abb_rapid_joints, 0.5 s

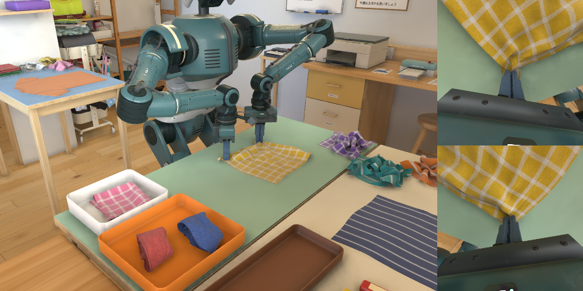R joints 69 54 -93 134 -112 85 38, 294 -172 15, -1 1 -100, 70 -71 -1, 3. L joints 98 10 -119 119 84 -62 64, 291 9 15, -1 0 -100, -69 -73 1, 2. Torso joints 293. Base. Camera 1028 -982 565, -62 66 -42, 73 69 -1
T_ROB_R: MoveAbsJ [69.2,53.5,-92.7,134.4,-111.9,84.7,37.6], vmax, fine, tool0;
T_ROB_R: g_MoveTo 2.6;
T_ROB_L: MoveAbsJ [98.4,10.3,-118.5,119.1,84.3,-62.2,64.5], vmax, fine, tool0;
T_ROB_L: g_MoveTo 1.9;
Set_torso [293.1];
Set_base [0.0,0.0,0.0];

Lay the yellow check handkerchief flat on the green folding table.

T_ROB_R: MoveAbsJ [69.0,53.8,-93.0,134.7,-112.1,84.9,37.7], vmax, fine, tool0;
T_ROB_R: g_MoveTo 10.6;
T_ROB_L: MoveAbsJ [98.3,10.8,-118.8,119.8,83.9,-62.1,64.8], vmax, fine, tool0;
T_ROB_L: g_MoveTo 16.9;
Set_base [0.1,-0.1,0.0];
